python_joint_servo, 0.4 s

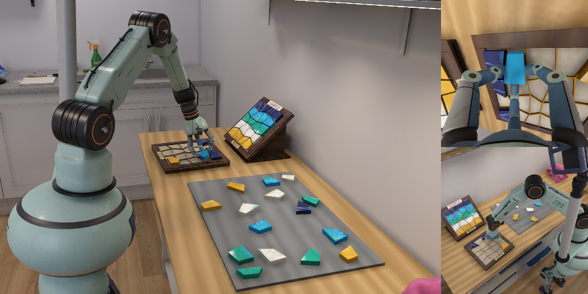R joints -51 46 94 -34 35 -72, 406 409 48, 28 -6 -96, -83 49 -28, 34, tips 0 -25 147, 23 14 147, -20 12 146. Torso joints 312. Base. Camera 49 -1074 654, 26 90 -36, 96 -27 1
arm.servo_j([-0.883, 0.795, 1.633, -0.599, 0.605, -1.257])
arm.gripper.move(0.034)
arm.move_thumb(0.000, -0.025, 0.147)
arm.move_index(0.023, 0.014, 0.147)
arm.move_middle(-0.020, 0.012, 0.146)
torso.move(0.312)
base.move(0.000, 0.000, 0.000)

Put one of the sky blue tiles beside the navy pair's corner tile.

arm.servo_j([-0.883, 0.801, 1.633, -0.604, 0.598, -1.250])
arm.gripper.move(0.039)
arm.move_thumb(0.000, -0.028, 0.147)
arm.move_index(0.026, 0.016, 0.147)
arm.move_middle(-0.023, 0.014, 0.146)
